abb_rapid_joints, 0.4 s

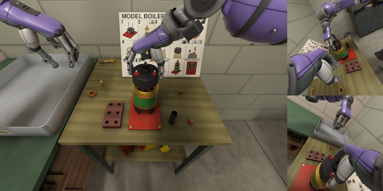R joints 134 39 -91 108 101 -57 0, 488 -7 185, 0 1 -100, 36 93 1, 79, tips 15 0 125, 24 94 125, 6 94 125, -10 43 56. L joints 107 61 -46 102 110 -91 -31, 472 224 232, 0 0 -100, -26 97 0, 26, tips 15 -27 124, 24 -68 126, 7 -67 125, -10 -40 66. Torso joints 355. Base. Head 0 48. Camera 186 0 413, 67 0 -74, 0 -100 0
T_ROB_R: MoveAbsJ [134.0,39.3,-90.6,107.8,101.3,-56.5,0.0], vmax, fine, tool0;
T_ROB_R: g_MoveTo 79.1;
T_ROB_R: Set_thumb [14.9,-0.4,124.5];
T_ROB_R: Set_index [24.4,93.5,125.4];
T_ROB_R: Set_middle [6.2,93.9,125.4];
T_ROB_R: Set_ring [-10.0,43.0,55.7];
T_ROB_L: MoveAbsJ [107.0,60.9,-45.8,101.7,110.4,-91.1,-31.0], vmax, fine, tool0;
T_ROB_L: g_MoveTo 25.8;
T_ROB_L: Set_thumb [15.0,-26.6,124.1];
T_ROB_L: Set_index [24.0,-67.5,125.8];
T_ROB_L: Set_middle [6.7,-67.3,124.8];
T_ROB_L: Set_ring [-9.7,-40.4,65.9];
Set_torso [355.1];
Set_base [0.0,0.0,0.0];
Set_head [-0.1,48.0];

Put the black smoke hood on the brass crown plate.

T_ROB_R: MoveAbsJ [132.9,39.5,-91.1,108.3,100.0,-55.6,0.1], vmax, fine, tool0;
T_ROB_R: g_MoveTo 64.5;
T_ROB_R: Set_thumb [15.8,22.6,125.2];
T_ROB_R: Set_index [23.2,79.6,126.2];
T_ROB_R: Set_middle [6.3,83.7,124.8];
T_ROB_R: Set_ring [-9.9,43.1,55.6];
T_ROB_L: g_MoveTo 25.4;
T_ROB_L: Set_thumb [15.1,-26.5,124.1];
T_ROB_L: Set_index [24.3,-66.7,124.9];
T_ROB_L: Set_middle [6.7,-67.4,124.9];
T_ROB_L: Set_ring [-9.8,-39.9,65.3];
